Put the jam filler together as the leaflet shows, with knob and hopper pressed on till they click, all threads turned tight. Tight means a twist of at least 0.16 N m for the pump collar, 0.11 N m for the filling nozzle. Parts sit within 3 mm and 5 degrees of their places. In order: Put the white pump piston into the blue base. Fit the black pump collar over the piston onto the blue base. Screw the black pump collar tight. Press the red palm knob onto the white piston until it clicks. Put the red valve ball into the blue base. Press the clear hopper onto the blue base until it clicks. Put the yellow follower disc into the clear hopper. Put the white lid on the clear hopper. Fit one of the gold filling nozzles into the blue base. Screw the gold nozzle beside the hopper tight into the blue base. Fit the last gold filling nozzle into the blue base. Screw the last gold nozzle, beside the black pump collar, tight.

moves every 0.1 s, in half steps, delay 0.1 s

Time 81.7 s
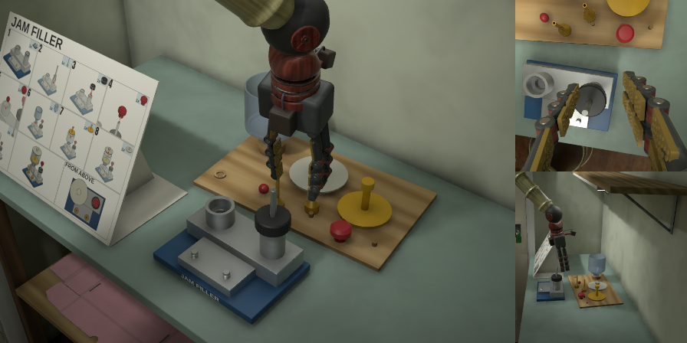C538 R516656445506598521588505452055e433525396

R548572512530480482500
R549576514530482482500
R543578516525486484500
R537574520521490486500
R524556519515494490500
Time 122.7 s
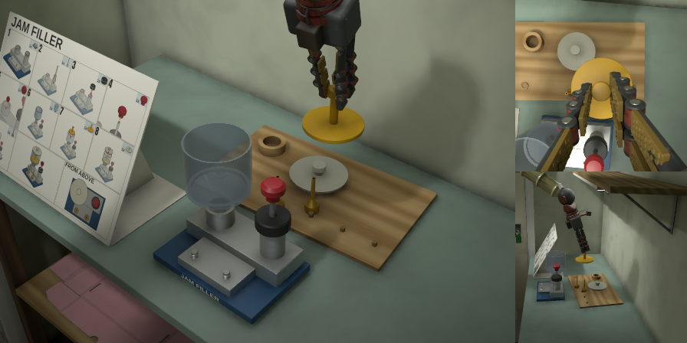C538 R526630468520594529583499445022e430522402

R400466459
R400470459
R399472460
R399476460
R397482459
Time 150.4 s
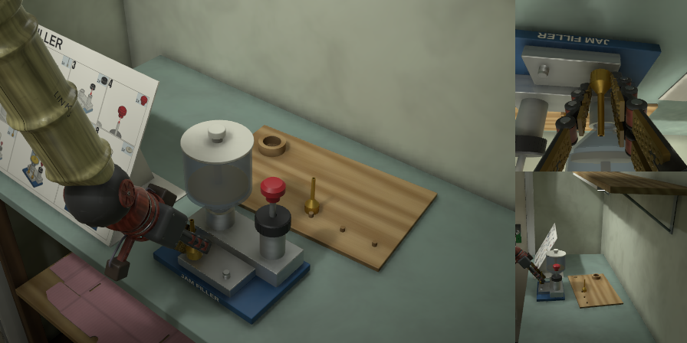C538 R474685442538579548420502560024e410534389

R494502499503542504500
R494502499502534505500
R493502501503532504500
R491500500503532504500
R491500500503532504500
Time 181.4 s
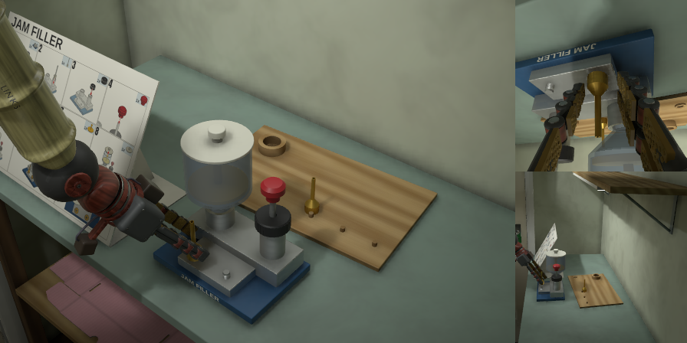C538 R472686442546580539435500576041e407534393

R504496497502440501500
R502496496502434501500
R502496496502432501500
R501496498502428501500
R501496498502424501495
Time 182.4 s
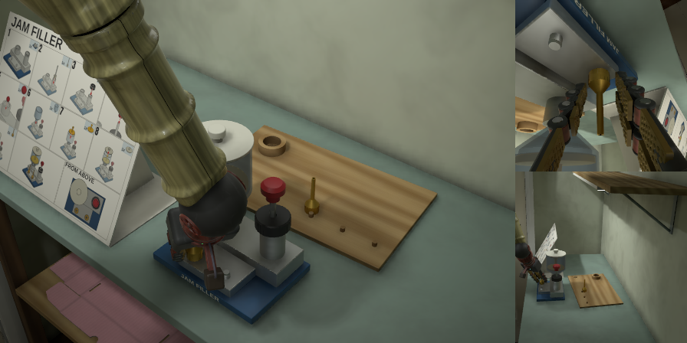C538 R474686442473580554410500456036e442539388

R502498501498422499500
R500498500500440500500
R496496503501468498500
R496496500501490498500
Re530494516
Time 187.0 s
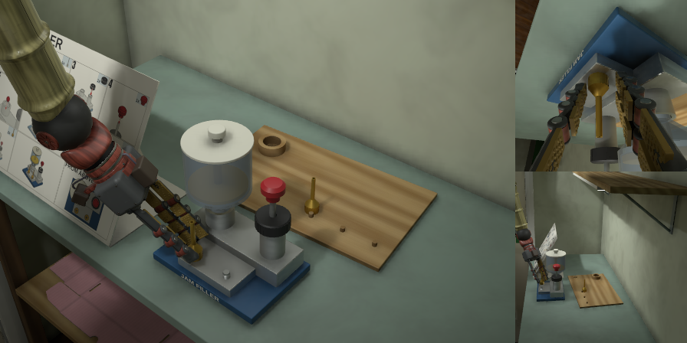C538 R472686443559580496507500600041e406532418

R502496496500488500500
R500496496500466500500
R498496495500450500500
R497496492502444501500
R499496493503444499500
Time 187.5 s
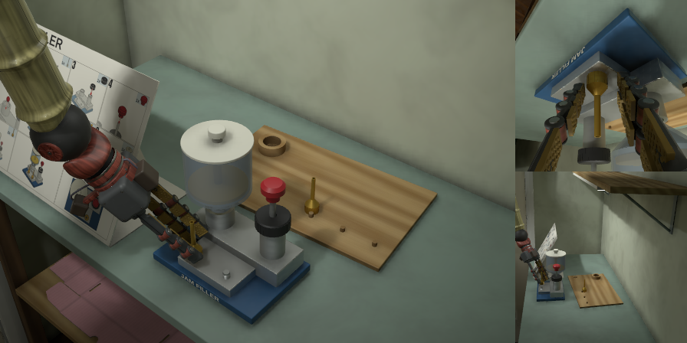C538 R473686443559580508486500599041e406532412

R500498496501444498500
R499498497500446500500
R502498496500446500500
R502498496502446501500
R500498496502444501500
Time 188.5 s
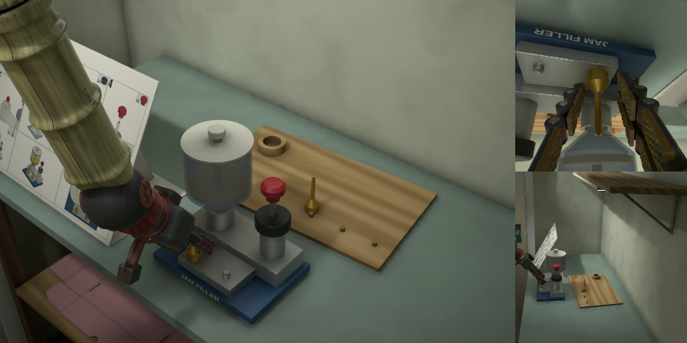C538 R474686442516580558404500528041e428533387

R501498498502424501500
R501498498500424500500
R500498500500420500500
R501496503500412500500
R502496501500416500500
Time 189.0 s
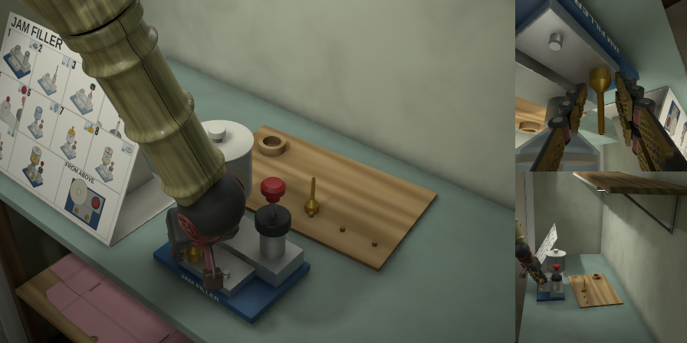C538 R474686442474580555410500457036e443540389

R500498500500428500500
R498498499500450500500
hold
hold
hold
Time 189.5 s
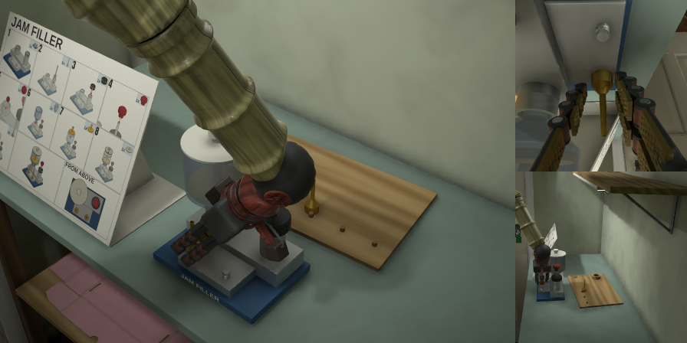C538 R475687442452580537438500421036e446547394

hold
R499498502500500500500
R499498502500500500483
R498496499
hold
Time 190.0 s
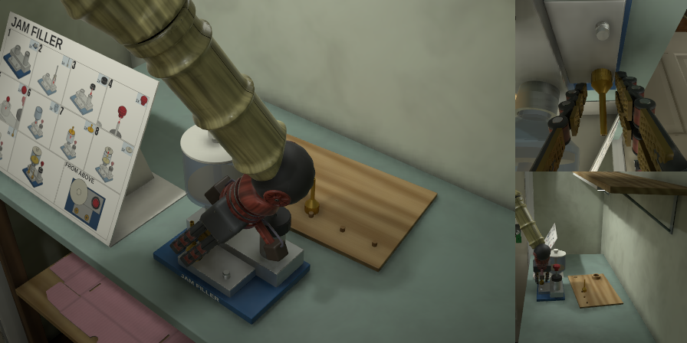C538 R475686442453580537438500422036e446547394

hold
hold
hold
hold
R499496502500500500493
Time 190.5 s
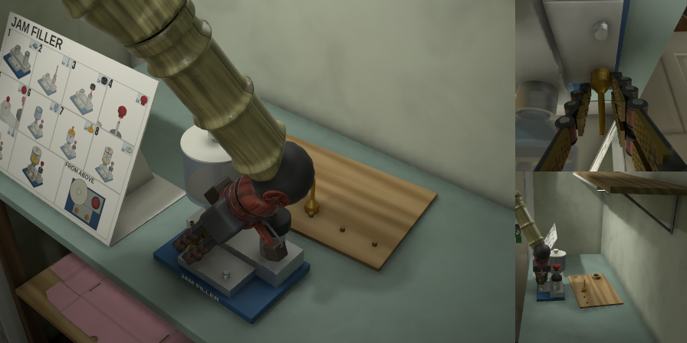C538 R475686442452580537438500422025e446547394

R499496502500504500504
R497496501501522498500
R497498501500548500500
R495496502500572500500
R495496502499586502500
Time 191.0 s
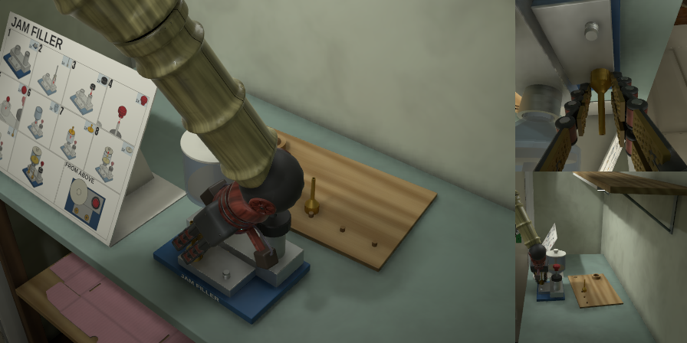C538 R474686441464580548421501439025e444541389

R495496502498586504500
R494496503498582504500
R492496503498576504500
R493496501498572504500
R493498501499568506500
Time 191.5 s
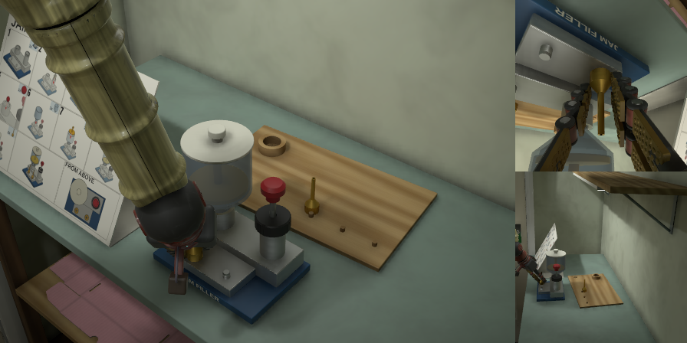C538 R474686442505579561400501506024e433533387

R491498500499562506500
R491498500500558504500
R491498500500558504500
R491498500500552504500
R490498502502546505500
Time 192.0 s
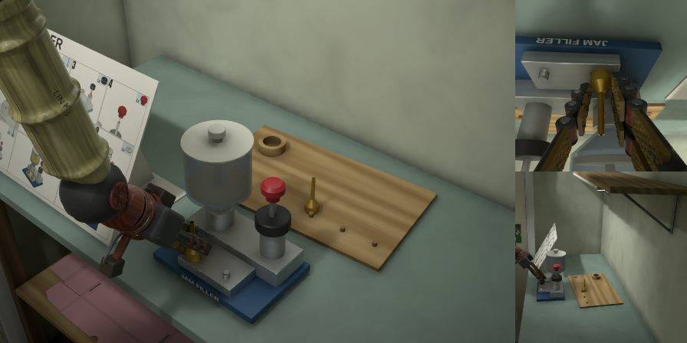C538 R474686442541580545425501566024e413532394

R490498502503542504500
R490498502503542504500
R490498502504544505500
R491498504504548505500
R491498504503550504504
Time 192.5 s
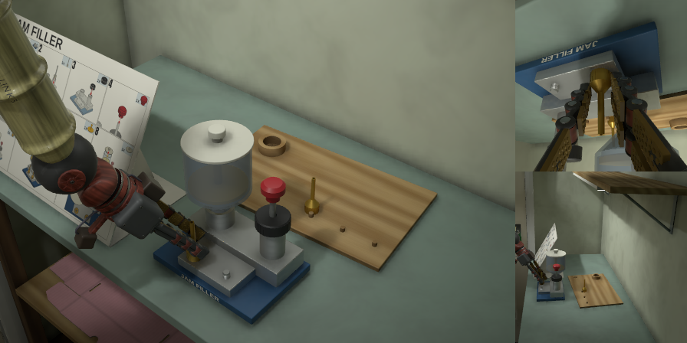C538 R474686442555580524459501591024e406532404

R491498504504550502500
R491498504504552500500
R494498503504550500517
R492498503504532502500
R492498503504512502500
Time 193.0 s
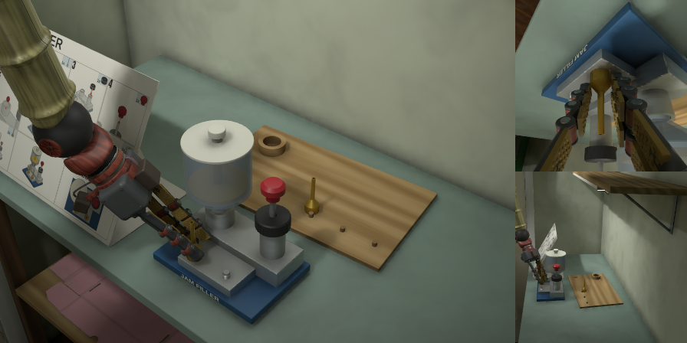C538 R473686442560580496506501600024e407532419

hold
hold
hold
R504498500503496499500
R503498499503478499500
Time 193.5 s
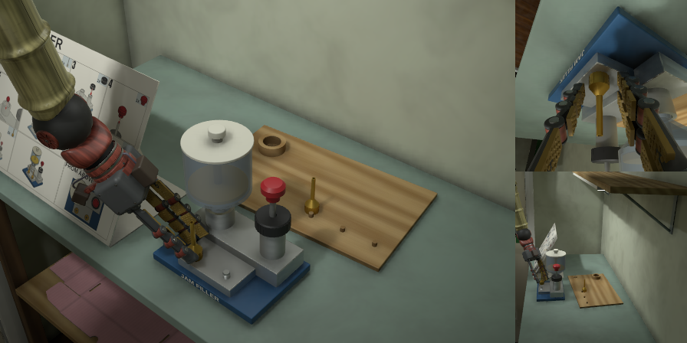C538 R472686443559580496507500600041e406532419

R500496496502456501500
R497494492500446500500
R497496492501444498500
R500498496503446499500
R499498497502446501500
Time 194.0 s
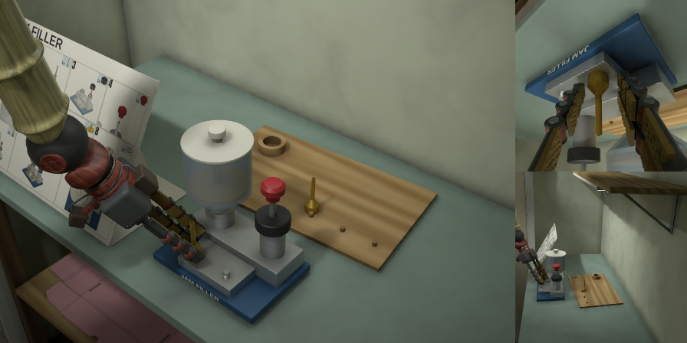C538 R472686442556580520467499594041e406533403

R501496498500446500500
R502496496500446500500
R502496496500446500500
R500496496500442500500
R502496496502436501500
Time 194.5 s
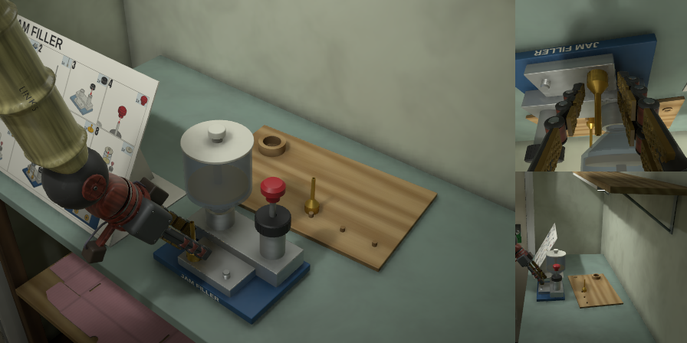C538 R473686442540580544426500567041e413533392

R502496496502432501500
R501496498502428501500
R503496499502424501500
R503496499502424501495
R501496498503424499500
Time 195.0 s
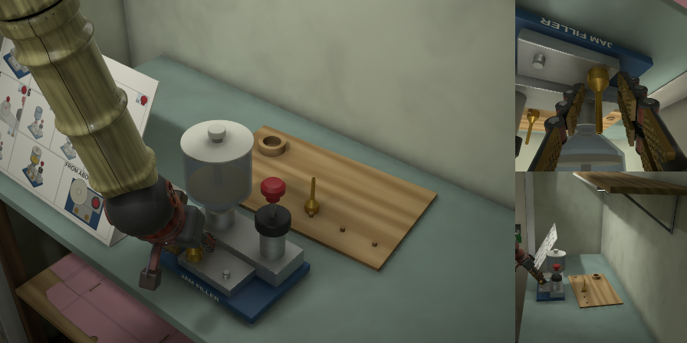C538 R474686442509580559401500515041e430533387

R500496500503424499500
R501498503500418500500
R501498503500412500500
R502498501498420499500
R502496501498436499500
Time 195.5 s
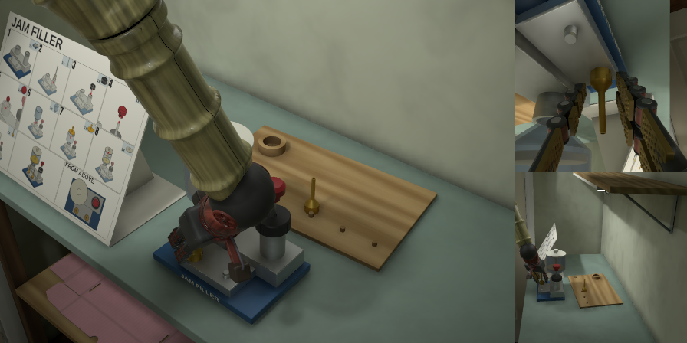C538 R475686442462580547422500438036e445544391

R497494501500462500500
R496496500
hold
hold
hold
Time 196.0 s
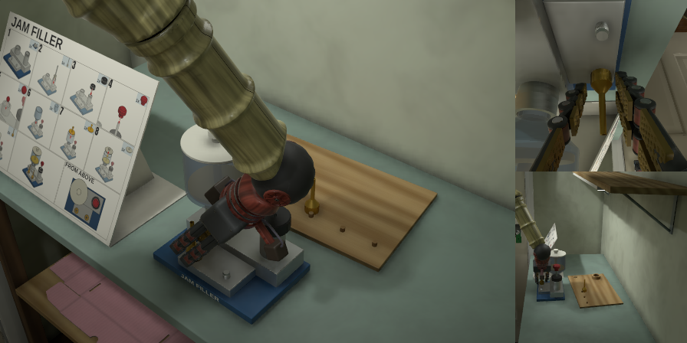C538 R475686442453580537438500422036e447547394

hold
R499496502500500500480
hold
hold
hold
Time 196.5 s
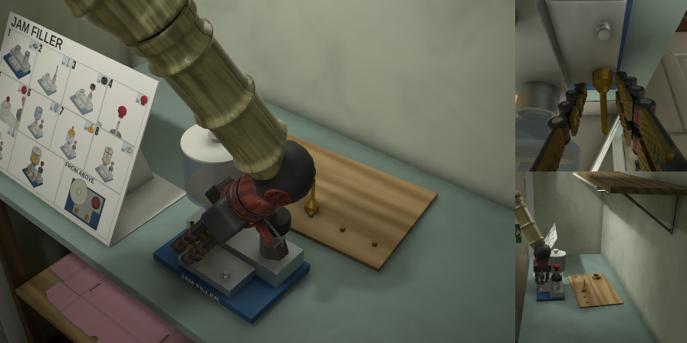C538 R475686442453580537438499422036e447547394

hold
hold
hold
hold
hold
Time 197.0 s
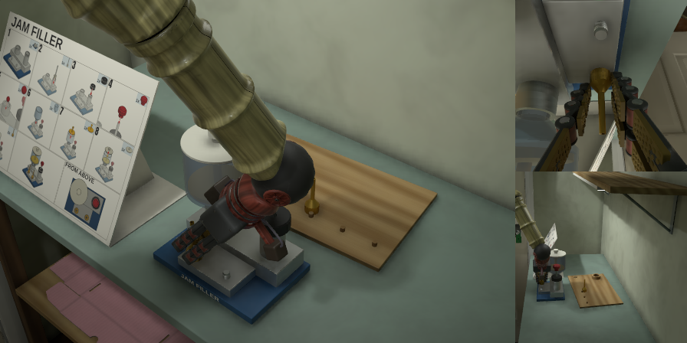C538 R474686442452580537438499422025e447547394

hold
R500496500501510498500
R500498500501530498500
R497496501501554498500
R497496501500574500500
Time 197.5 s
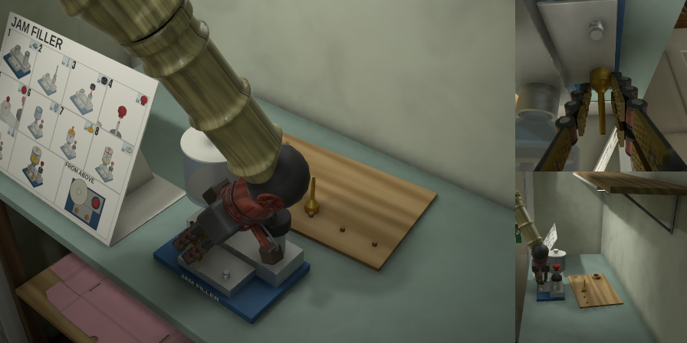C538 R474686442459580544427500432025e445543390

R496496503499584502500
R496496503498586504500
R495496502498582504500
R495496502497576505500
R495498502497572505500
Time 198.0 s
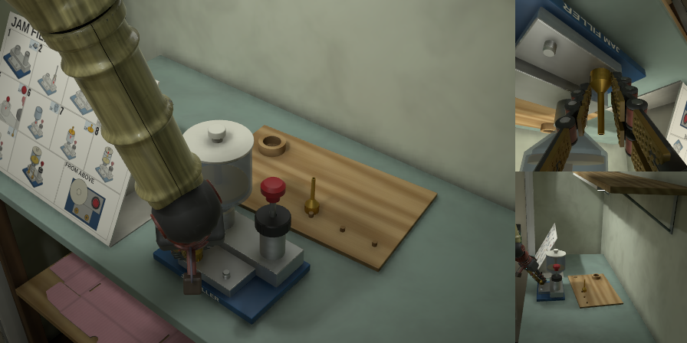C538 R474686441503579561400502503025e433533387

R492498503499568506500
R493498501502566505500
R493498501502560505500
R493498501502554505500
R493498501502548505500
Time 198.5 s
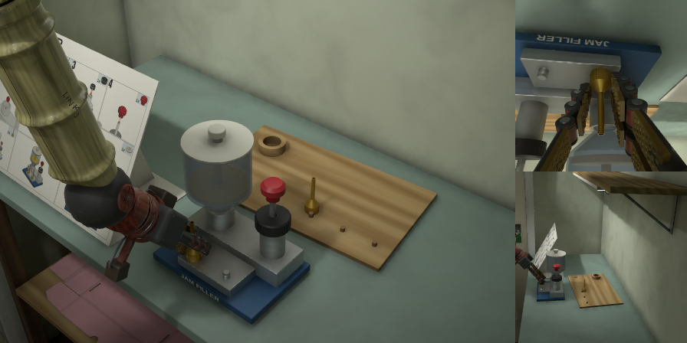C538 R474686442535579550417502556025e419532392

R493498501502546505500
R493498501502546505500
R492498503504544505500
R492498503505542503500
R492498503504544502500
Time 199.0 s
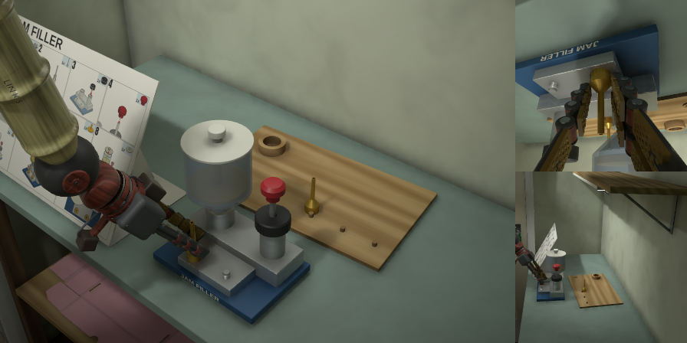C538 R474686442554580527454501589025e407532402

R492498503503546504500
R494498503504548502500
R494498503504536502500
hold
hold
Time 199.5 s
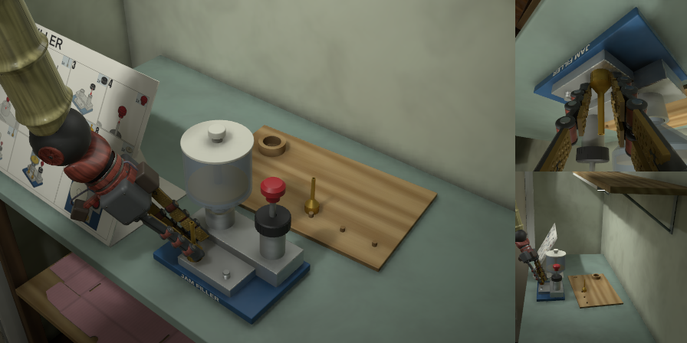C538 R473686442560580505490501599024e406531413

R495498502504500502500
hold
R495498502502514501500
R495498504502532501500
R495498504502530501500
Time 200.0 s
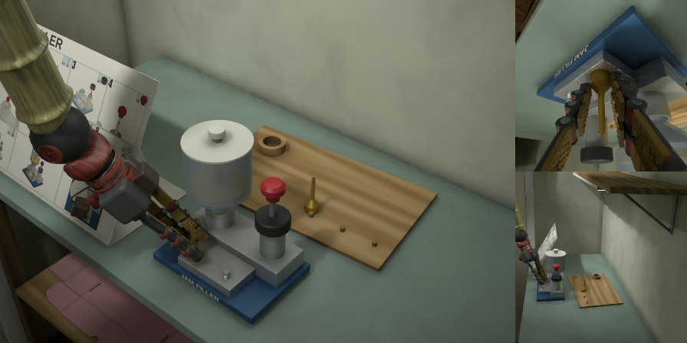C538 R473686442560580501498500600024e407532417

hold
hold
R496498503504500502516
hold
hold
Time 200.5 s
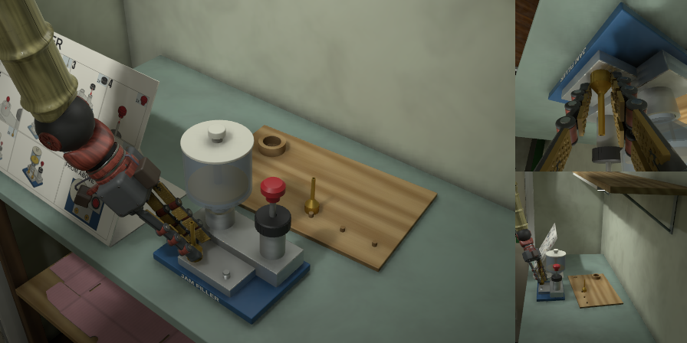C538 R473686442559580495508500600024e407532419

hold
hold
hold
hold
R502496496
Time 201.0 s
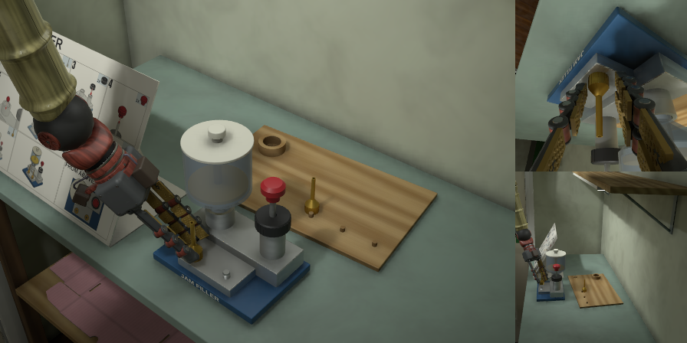C538 R472687443559581496508499600040e407532419

hold
R493486496
R483474498
R468452501
R454432501
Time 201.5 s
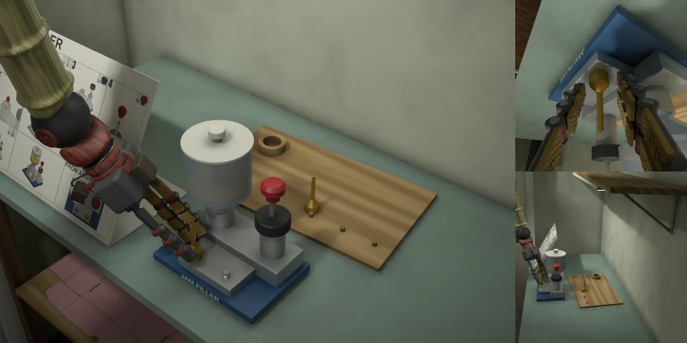C538 R470683443559581496507499600040e403527418

R457424496500490500500
R471428487499478502500
R488440480499470506500
R501448480499466506500
R510454481498464508500
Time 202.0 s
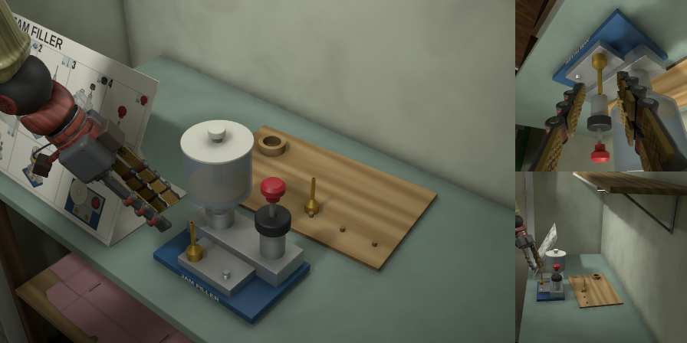C538 R462666441557582506490499599040e395510405

R510460481497464510500
R514460482497464510500
R516462482497464510500
R518462482495464509500
R520464483494464511500
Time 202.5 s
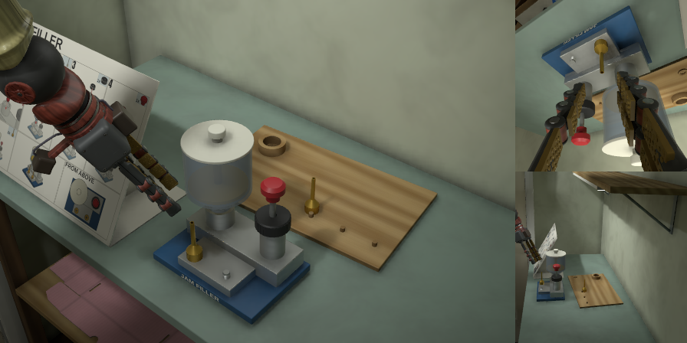C538 R466655437545587522457500590040e393503389

R524466485494464511500
R528466485493464510500
R530466486493464510500
R536468492491464509500
R540472496492464507500
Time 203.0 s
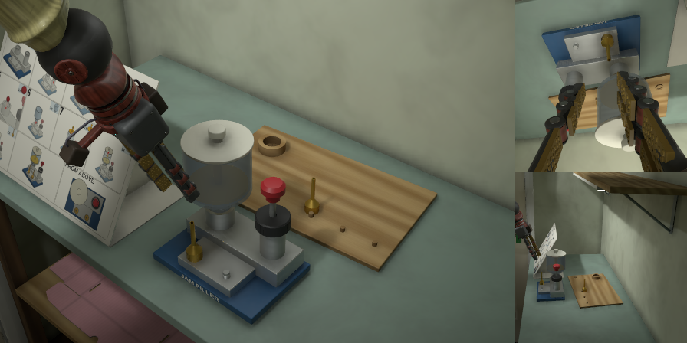C538 R473647434528592529429499571040e393504381

R545472501493464505500
R549474506493466505500
R555476511494464503500
R563482517495464502500
R568486525495464502500
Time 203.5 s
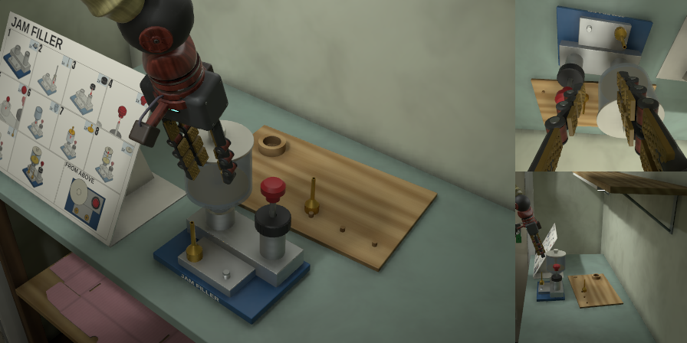C538 R487641436513595529410500543040e405508383

R576494536497466501500
R583502544503470499500
R580518554505480498500
R574532561506492497500
R559548567507498495500
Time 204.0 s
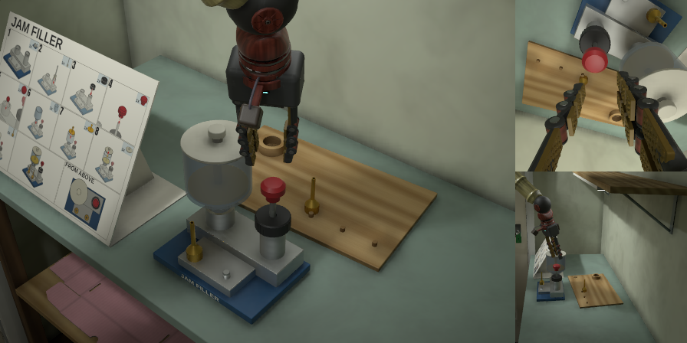C538 R509643448504595531402499518040e424523391

R549558571507500495500
R539568572506502497500
R533574570
R526576561
R521572554501502498500
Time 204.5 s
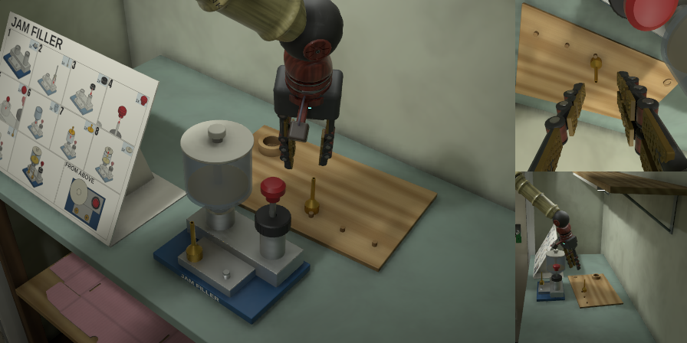C538 R521661466505594534402499517040e436545402

R513558536
R505540521
R500518509
R497504501501500498500
hold
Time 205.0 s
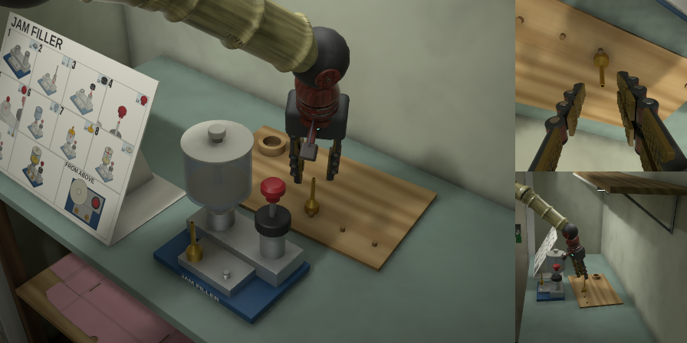C538 R524674474506594534402499518040e439555406

hold
hold
R498496499
hold
R496494495
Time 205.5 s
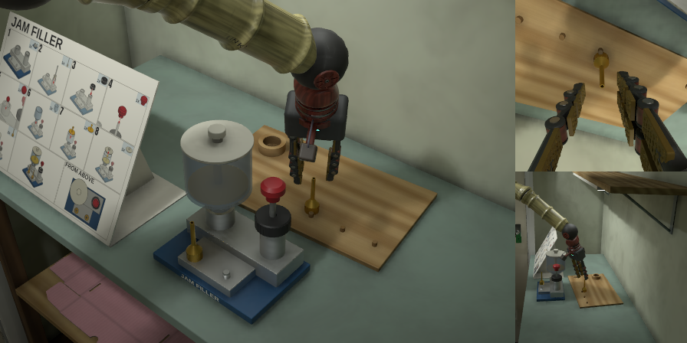C538 R524674474506594534402500518040e439555406

hold
R497494496
hold
hold
R498512499
R499530502
